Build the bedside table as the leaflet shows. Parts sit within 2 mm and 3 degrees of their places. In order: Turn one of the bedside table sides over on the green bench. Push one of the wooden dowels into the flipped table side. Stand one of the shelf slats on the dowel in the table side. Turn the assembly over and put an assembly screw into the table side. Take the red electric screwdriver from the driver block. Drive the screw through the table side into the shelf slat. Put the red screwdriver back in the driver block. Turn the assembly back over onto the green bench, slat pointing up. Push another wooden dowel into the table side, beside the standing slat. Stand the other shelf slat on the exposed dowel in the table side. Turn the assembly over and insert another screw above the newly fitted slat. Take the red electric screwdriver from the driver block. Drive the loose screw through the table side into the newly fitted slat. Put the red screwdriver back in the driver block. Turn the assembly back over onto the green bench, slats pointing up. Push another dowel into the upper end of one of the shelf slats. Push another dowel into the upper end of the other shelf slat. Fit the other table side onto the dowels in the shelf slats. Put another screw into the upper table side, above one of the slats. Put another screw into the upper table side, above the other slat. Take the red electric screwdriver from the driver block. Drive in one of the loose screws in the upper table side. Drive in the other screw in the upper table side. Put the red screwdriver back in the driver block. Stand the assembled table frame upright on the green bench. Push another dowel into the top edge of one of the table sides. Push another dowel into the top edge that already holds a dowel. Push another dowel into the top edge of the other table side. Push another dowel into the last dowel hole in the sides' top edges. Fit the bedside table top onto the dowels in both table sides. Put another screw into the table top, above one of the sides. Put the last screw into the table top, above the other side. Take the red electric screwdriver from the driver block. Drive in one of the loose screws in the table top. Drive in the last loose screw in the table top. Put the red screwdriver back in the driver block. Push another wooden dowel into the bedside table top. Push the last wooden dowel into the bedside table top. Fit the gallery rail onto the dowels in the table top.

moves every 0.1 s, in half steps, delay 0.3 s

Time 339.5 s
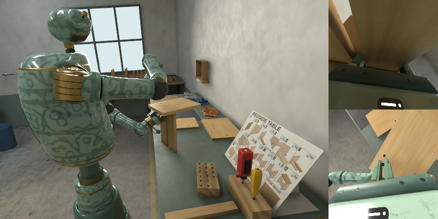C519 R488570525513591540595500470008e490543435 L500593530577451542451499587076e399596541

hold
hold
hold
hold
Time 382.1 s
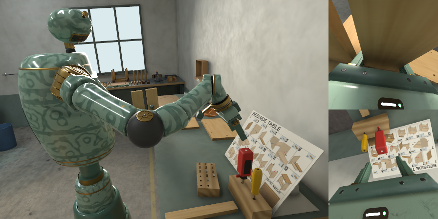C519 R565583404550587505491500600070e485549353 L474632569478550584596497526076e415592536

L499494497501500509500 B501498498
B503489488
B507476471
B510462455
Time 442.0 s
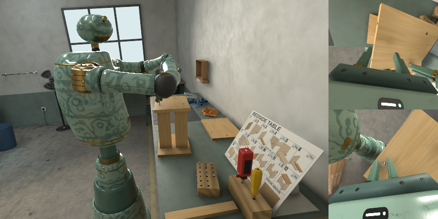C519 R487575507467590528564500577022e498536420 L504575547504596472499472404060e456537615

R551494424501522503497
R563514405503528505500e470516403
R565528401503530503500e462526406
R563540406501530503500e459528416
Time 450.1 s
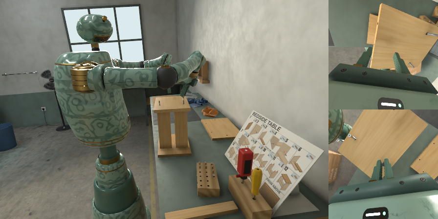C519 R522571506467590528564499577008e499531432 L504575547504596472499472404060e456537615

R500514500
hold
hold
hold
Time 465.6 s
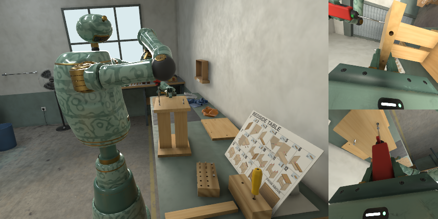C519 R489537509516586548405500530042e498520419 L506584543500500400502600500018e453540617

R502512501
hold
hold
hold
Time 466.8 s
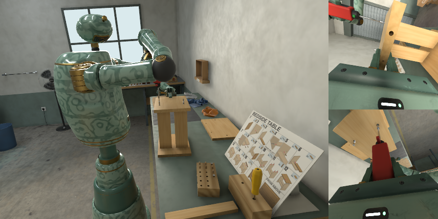C519 R489539509515587548404500529042e498521419 L506584543500500400502600500018e453540617

R502508501
hold
R500508500
R500510500
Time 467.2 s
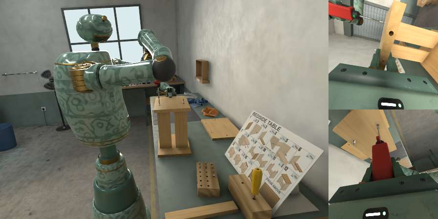C519 R489539509515587548404500529042e498521419 L506584543500500400502600500018e453540617

hold
R502510501
R502512501
hold
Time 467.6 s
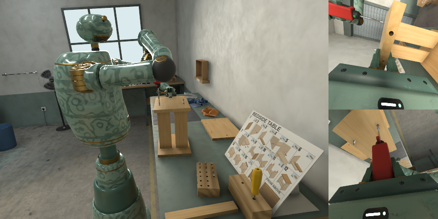C519 R489539509515587548404500529042e498522419 L506584543500500400502600500018e453540617

R500514500
hold
R501516503
R501516503
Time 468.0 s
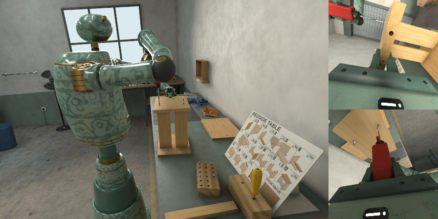C519 R489539508515586548404500529042e498522418 L506584543500500400502600500018e453540617

hold
R502518501
hold
R501518503
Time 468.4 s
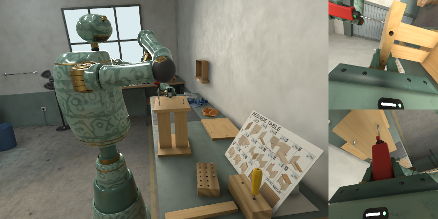C519 R489540509515586548404501529042e498522419 L506584543500500400502600500018e453540617

R501518503
hold
hold
hold
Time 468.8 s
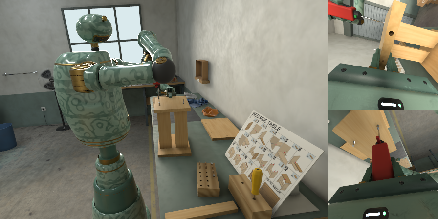C519 R489540509515586548404501528042e498522419 L506584543500500400502600500018e453540617

hold
hold
R500512500
hold
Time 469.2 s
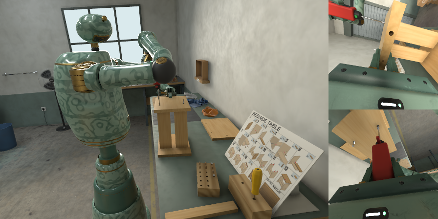C519 R489541509515586548404501528042e498523419 L506584543500500400502600500018e453540617

hold
R502510501
R502510501
R502510501
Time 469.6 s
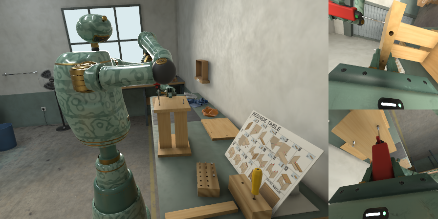C519 R489541509515586548404501528042e498523418 L506584543500500400502600500018e453540617

R500510500
R500510500
R502510501
R502512501
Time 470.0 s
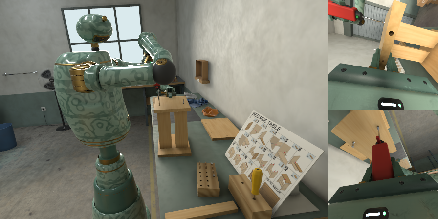C519 R489542509514586548404501528042e498524418 L506584543500500400502600500018e452540617

hold
R500512500
hold
R502512501
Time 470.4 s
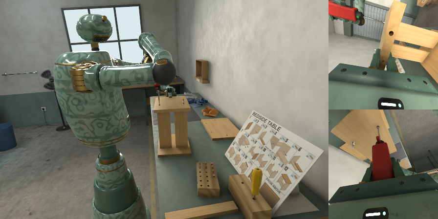C519 R489542509514586548404501528042e498524418 L506584543500500400502600500018e453540617

R502514501
hold
R501514503
R501514503
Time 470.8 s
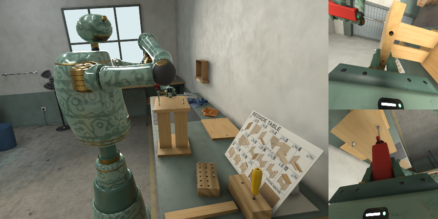C519 R489543509514586548404501527042e498525418 L506584543500500400502600500018e453540617

R502516501
hold
hold
hold
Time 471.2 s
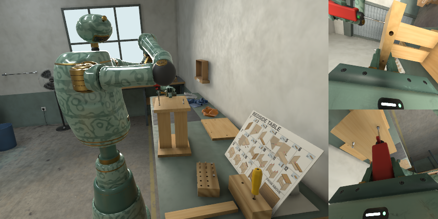C519 R489543509515586548404501527042e498525418 L506584543500500400502600500018e453540617

hold
hold
hold
hold
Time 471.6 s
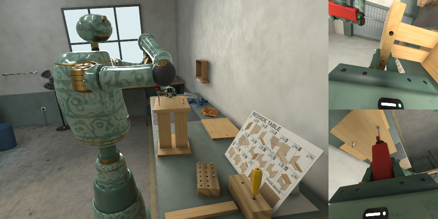C519 R489543508514586548404501527042e498525418 L506584543500500400502600500018e453540617

hold
R502512501
R502512501
R502512501
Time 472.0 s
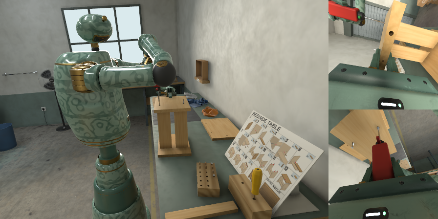C519 R489544509514586548404501527042e498526418 L506584543500500400502600500018e453540617

R502514501
hold
R502514501
R502514501
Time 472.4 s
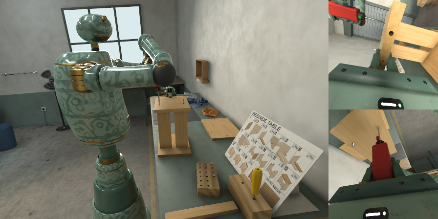C519 R489544509514586548404501527042e498526418 L506584543500500400502600500018e453540617

R502514501
R502516501
hold
hold
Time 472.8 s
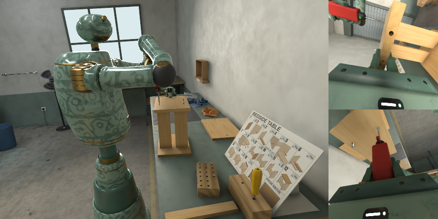C519 R489545509514586548404501526042e498526418 L506584543500500400502600500018e453540617

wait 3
R503506499
R503498499499506502500
R501496498499502502500
R501496498499496502500
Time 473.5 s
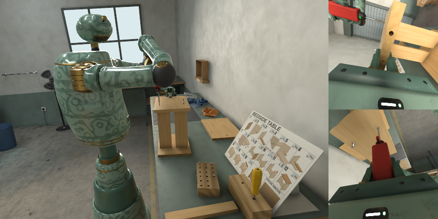C519 R489545508514586548404501527042e498526418 L506584543500500400502600500018e453540617

R499494497
R498492499
R498486499
R498484499
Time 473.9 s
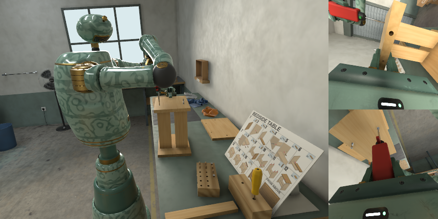C519 R489544508512586549403500525042e498527418 L506584543500500400502600500018e452540617

R499488497
hold
R500498500
hold
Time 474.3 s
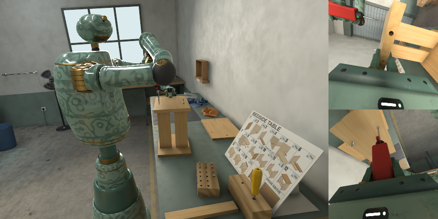C519 R489542508512587548403500525042e498524418 L506584543500500400502600500018e452540617

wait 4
R501500498
hold
hold
hold
R508474500e501488504
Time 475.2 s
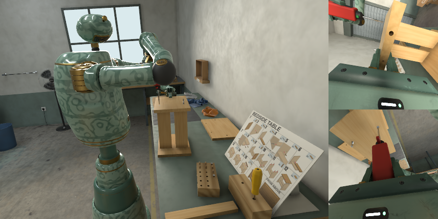C519 R489542508512587549403500525042e498524418 L506584543500500400502600500018e452540617

R523454501e500476506
R560458502500502500500e500484506
R596472503500504500500e501500509
R613480502500506500500e503512511
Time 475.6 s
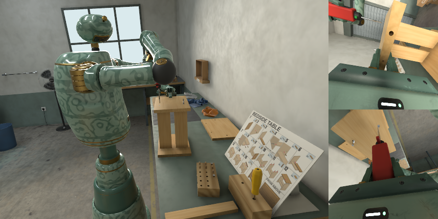C519 R491537508512587548403500525042e498522418 L506584543500500400502600500018e452540617

R611484499
R597488499501504498500
R576490499501504498500
R542494499
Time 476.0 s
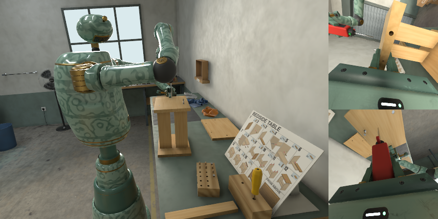C519 R513533509513587548404499527042e498523421 L506584543500500400502600500018e452540617

hold
hold
hold
hold
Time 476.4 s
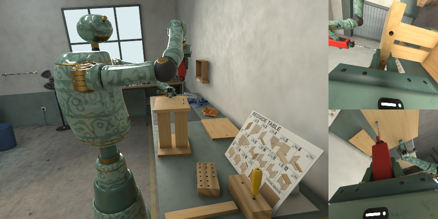C519 R524532509514587548404500529042e499523424 L506584543500500400502600500018e452540617

hold
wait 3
R499510496
R500520494
R501518496
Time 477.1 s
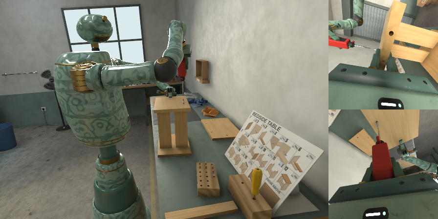C519 R524532509514587548404500529042e499523424 L506584543500500400502600500018e452540617

R501510503
R501506504
R501506504
R499510502
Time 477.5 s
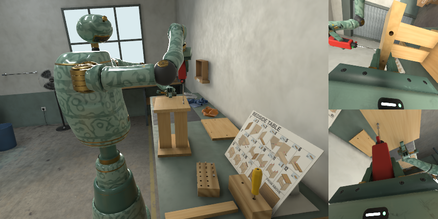C519 R524536508514587548404500529042e499526423 L506584543500500400502600500018e452540617

R499512502
R500510500
hold
hold
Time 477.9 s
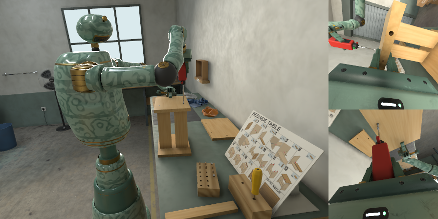C519 R524537509514587548404500529042e499527423 L506584543500500400502600500018e453540617

R502512501500502500500
hold
R502512501
hold
